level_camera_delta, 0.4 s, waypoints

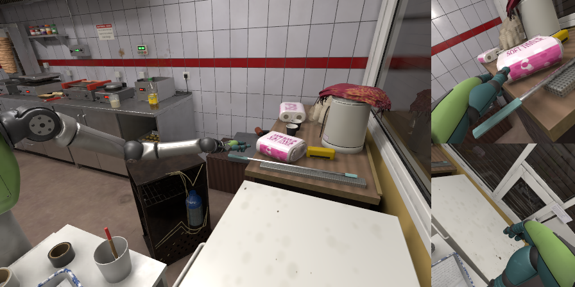R -376 -11 215, 0 100 0, 99 0 -16, 96, tips 15 -12 123, 21 106 124, 4 106 125, -13 107 122, -28 104 102. L 102 571 989, 46 88 15, -57 42 -71, 0, tips 64 -96 80, 23 -80 105, 4 -84 111, -13 -78 106, -32 -69 91. Camera 1459, -2 44 90, 100 4 0

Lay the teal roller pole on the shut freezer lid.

R500500500 L500540498500500500500i500500500m500499500r500500500l500500501
